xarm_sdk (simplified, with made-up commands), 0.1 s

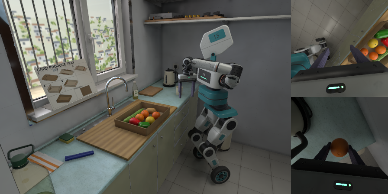R -53 -730 81, 1 21 -98, -100 1 0, 71. L 439 262 273, 0 0 -100, 100 -1 0, 89. Base. Camera 998 1401 761, -20 -91 -37, -97 22 -3
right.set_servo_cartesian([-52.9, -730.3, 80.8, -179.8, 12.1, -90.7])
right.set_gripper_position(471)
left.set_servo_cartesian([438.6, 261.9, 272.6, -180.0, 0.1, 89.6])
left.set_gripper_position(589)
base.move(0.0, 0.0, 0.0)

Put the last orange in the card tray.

right.set_servo_cartesian([-43.2, -718.8, 95.8, -179.9, 12.2, -90.6])
right.set_gripper_position(442)
left.set_servo_cartesian([438.6, 262.1, 272.5, -180.0, 0.1, 89.6])
base.move(0.0, 0.1, 0.0)
